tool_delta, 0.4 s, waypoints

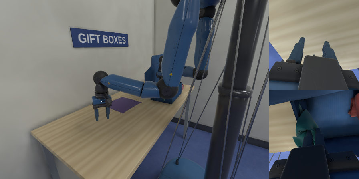R 224 320 1090, -8 100 -1, 56 5 83, 10. L -193 354 613, -10 99 4, 90 7 43, 48. Base. Camera 471, -1 31 95, 100 4 0

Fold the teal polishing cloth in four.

R500500504500499500495 L500500500 B500500500
